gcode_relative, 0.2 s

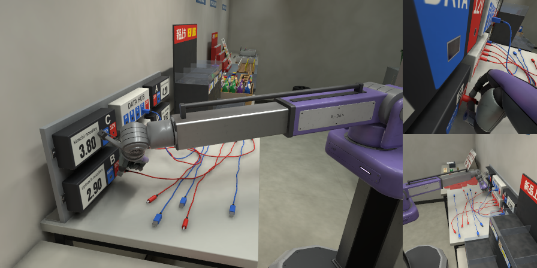R 879 -84 892, 44 -14 -89, -40 -92 -6, 0, tips 14 38 104, 19 57 103, 7 33 70, -8 29 64, -17 31 57. Base. Camera 790 710 1354, -19 -90 -39, -98 20 2

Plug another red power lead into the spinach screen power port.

G91 G1 X1.3 Y-0.4 Z-0.5
M100 (base) -0.3 0.2 0.0
